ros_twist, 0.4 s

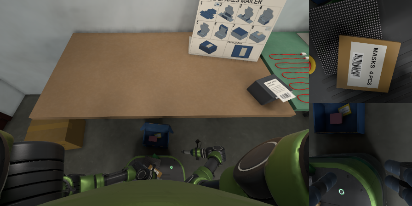R 247 -248 375, 17 34 -93, 1 -94 -34, 62, tips 0 -40 145, 12 39 146, -12 39 147. L 109 21 338, 11 -4 -99, -52 -85 -3, 126, tips 0 76 145, 12 -76 146, -12 -75 146. Base. Head 0 60. Camera 97 0 1371, 50 0 -87, 0 -100 0

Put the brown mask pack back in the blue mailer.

right_twist: {linear: {x: 0.000, y: 0.000, z: 0.000}, angular: {x: 0.00, y: 0.00, z: 0.00}}
right_gripper: {position: 0.062}
right_thumb: {thumb_x: 0.000, thumb_y: 0.000, thumb_z: 0.000}
right_index: {index_x: 0.000, index_y: 0.000, index_z: 0.000}
right_middle: {middle_x: 0.000, middle_y: 0.000, middle_z: 0.000}
left_twist: {linear: {x: -0.008, y: -0.012, z: -0.099}, angular: {x: 0.00, y: -0.04, z: -0.04}}
left_gripper: {position: 0.123}
left_thumb: {thumb_x: 0.000, thumb_y: -0.017, thumb_z: 0.007}
left_index: {index_x: 0.000, index_y: 0.014, index_z: 0.005}
left_middle: {middle_x: 0.000, middle_y: 0.012, middle_z: 0.005}
cmd_vel: {linear: {x: 0.000, y: 0.000}, angular: {z: 0.000}}
head: {pan: 0.00, tilt: 0.00}
